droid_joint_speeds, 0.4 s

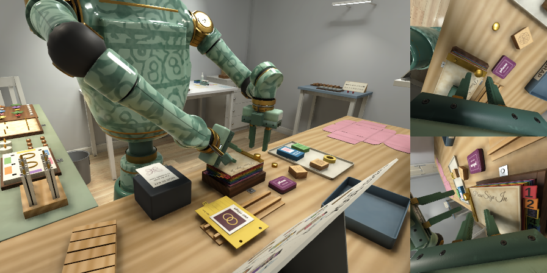R joints 84 7 -129 87 -116 -9 -71, 391 134 897, 0 84 -54, -1 -54 -84, 25. L joints 39 34 -43 108 101 -138 -154, 425 205 922, 1 0 -100, 96 26 1, 33. Torso joints 390. Base. Camera 834 -365 1212, -71 60 -36, 64 77 3

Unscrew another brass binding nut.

[0.00, 0.00, 0.00, 0.00, 0.00, 0.00, 0.00, 0.76, -0.14, -0.07, 0.05, -0.11, -0.29, 0.17, -0.02, 0.70, 0.000, 0.000, 0.000, 0.000]
